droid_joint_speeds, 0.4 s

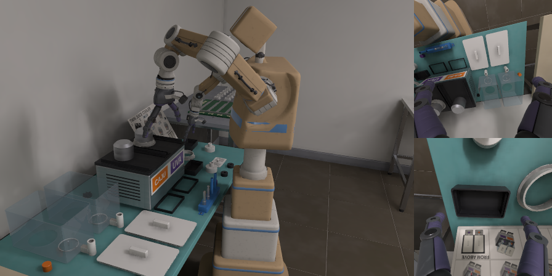R joints 71 60 -123 53 -30 14 22, 380 -612 80, 20 -5 -98, 23 97 0, 126, tips 0 -80 143, 0 79 143. L joints 145 47 -120 113 -84 34 35, 348 330 472, 7 -4 -100, 42 91 0, 126, tips 0 94 133, 0 -94 134. Torso joints 587. Base. Camera 122 1386 868, 7 -93 -37, -100 -8 3

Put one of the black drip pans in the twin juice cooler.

[-0.32, -0.21, 0.04, -0.42, 0.20, 0.19, 0.04, 0.00, 0.000, 0.000, 0.000, 0.000, 0.000, 0.000, 0.00, 0.00, 0.00, 0.00, 0.00, 0.00, 0.00, 0.00, 0.000, 0.000, 0.000, 0.000, 0.000, 0.000, 0.000, 0.000, 0.000, 0.000]
